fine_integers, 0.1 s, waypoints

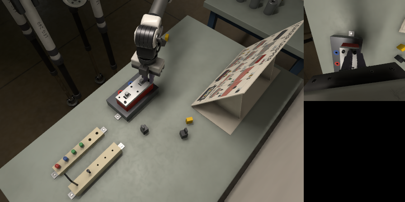R 651 -23 102, 0 0 -100, 95 31 0, 14. Base. Camera 1019 -389 823, -35 36 -87, 74 67 -2
65142,-2255,10152,-18372,-25439,0,1430,0,0,0

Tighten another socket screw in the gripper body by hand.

65188,-2258,10176,-5453,-30903,19,1430,57,57,1
